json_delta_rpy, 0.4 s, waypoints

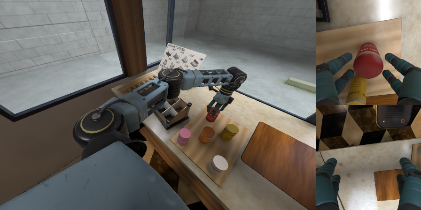R 343 -329 333, 0 0 -100, 0 100 0, 112, tips 19 -66 131, 19 66 131, -19 66 131, -19 -66 131. L 619 216 99, 0 0 -100, 100 -4 0, 59, tips 18 38 131, 19 -37 131, -19 -37 131, -19 37 131. Base. Head 55 45. Camera 100 66 562, 40 58 -71, 82 -57 0

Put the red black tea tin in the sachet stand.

{"right": {"position": {"x": -0.1, "y": 0.0, "z": 0.1}}, "left": {"position": {"x": -0.7, "y": -0.2, "z": -4.2}, "rotation": {"roll": 0.0, "pitch": -0.1, "yaw": 0.0}, "grip": 0.54, "thumb": {"thumb_x": 0.0, "thumb_y": 0.6, "thumb_z": 0.0}, "index": {"index_x": 0.0, "index_y": -1.2, "index_z": 0.0}, "middle": {"middle_x": 0.0, "middle_y": -1.0, "middle_z": 0.0}, "ring": {"ring_x": 0.0, "ring_y": 1.0, "ring_z": 0.0}}, "base": {"forward": 0.1, "left": 0.0, "turn_left": 0.0}}
